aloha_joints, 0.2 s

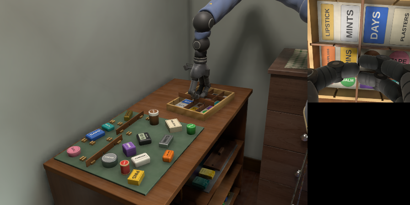R joints 123 52 -134 128 -63 3 -91, 604 -323 61, 5 0 -100, -33 -94 -2, 0, tips 0 -10 159, 15 9 161, -15 9 161. Torso joints 585. Camera 322 902 597, 36 -84 -40, -93 -36 -7
[2.150, 0.902, -2.346, 2.234, -1.107, 0.046, -1.591, 0.00, 0.000, -0.010, 0.159, 0.015, 0.009, 0.161, -0.015, 0.009, 0.161, 0.585]

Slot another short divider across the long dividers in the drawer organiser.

[2.127, 0.920, -2.310, 2.231, -1.133, 0.044, -1.604, 0.00, 0.000, -0.001, 0.153, 0.015, 0.001, 0.157, -0.015, 0.001, 0.157, 0.585]
